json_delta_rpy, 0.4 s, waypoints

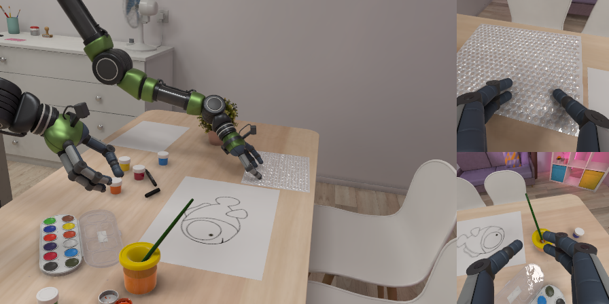R 548 -304 211, 79 -7 -61, -8 -100 0, 32, tips 0 -25 145, 12 24 147, -12 24 147. L 762 252 20, 65 21 -73, 21 -97 -9, 65, tips 0 41 145, 12 -40 147, -12 -41 146. Camera 909 -950 569, -19 91 -38, 97 23 6

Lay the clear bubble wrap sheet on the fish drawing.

{"right": {"position": {"x": 2.1, "y": 0.3, "z": -1.1}, "rotation": {"roll": -0.1, "pitch": 0.1, "yaw": 0.0}, "thumb": {"thumb_x": 0.0, "thumb_y": 0.0, "thumb_z": -0.3}, "index": {"index_x": 0.0, "index_y": -0.4, "index_z": -0.5}, "middle": {"middle_x": 0.0, "middle_y": -0.4, "middle_z": -0.5}}, "left": {"position": {"x": -2.1, "y": -0.2, "z": -9.0}, "rotation": {"roll": -0.2, "pitch": 0.7, "yaw": 0.0}, "grip": 0.49, "thumb": {"thumb_x": 0.0, "thumb_y": -3.9, "thumb_z": 0.8}, "index": {"index_x": 0.0, "index_y": 4.0, "index_z": 0.0}, "middle": {"middle_x": 0.0, "middle_y": 4.0, "middle_z": 0.8}}}
